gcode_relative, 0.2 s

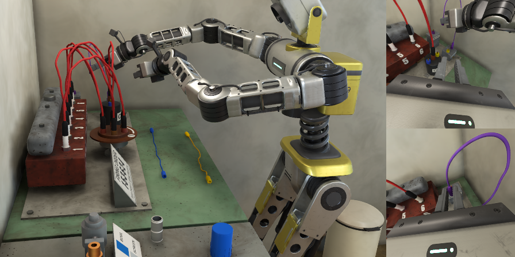R 695 -437 211, 87 -12 -48, -15 -99 -3, 12. L 522 -261 230, 51 -76 -41, -83 -55 0, 20. Base. Camera 571 1270 608, -15 -92 -35, -99 14 4

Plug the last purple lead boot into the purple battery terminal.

T1 G91 G1 X36.2 Y-2.1 Z-19.1 A-0.8 B0.2 C-3.7 S0.2
